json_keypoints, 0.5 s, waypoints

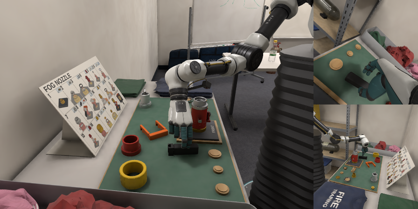R 595 -198 70, 0 0 -100, 59 81 0, 43, tips 15 18 124, 24 76 126, 7 76 125, -10 40 66, -21 39 59. Base. Camera 1043 236 490, -55 -72 -42, -79 61 -2
{"arm": {"points": [595.4, -198.3, 190.4, 576.5, -223.9, 70.5, 613.8, -173.0, 70.4], "thumb": [15.1, 17.7, 124.1], "index": [24.0, 75.7, 125.7], "middle": [6.8, 75.9, 125.3], "ring": [-9.8, 40.0, 65.7], "little": [-21.5, 39.3, 59.4]}, "base": [0.0, 0.0, 0.000]}

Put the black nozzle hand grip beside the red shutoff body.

{"arm": {"points": [596.9, -200.5, 158.2, 578.0, -226.2, 38.3, 615.4, -175.1, 38.1], "thumb": [15.0, 17.3, 124.2], "ring": [-9.9, 39.9, 65.0], "little": [-21.3, 39.3, 59.4]}, "base": [0.1, 0.0, 0.000]}
